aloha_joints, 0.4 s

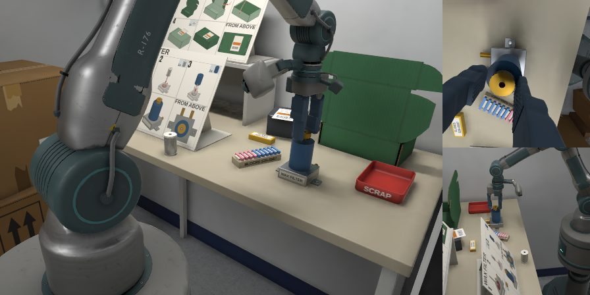R joints 11 22 101 0 57 -88, 546 -104 127, 0 -1 -100, -97 23 0, 42. Torso joints 117. Camera -201 -416 432, 74 54 -41, 60 -80 3
[0.197, 0.377, 1.763, -0.008, 1.000, -1.530, 0.47, 0.117]

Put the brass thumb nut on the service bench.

[0.171, 0.401, 1.725, 0.001, 1.020, -0.512, 0.47, 0.117]
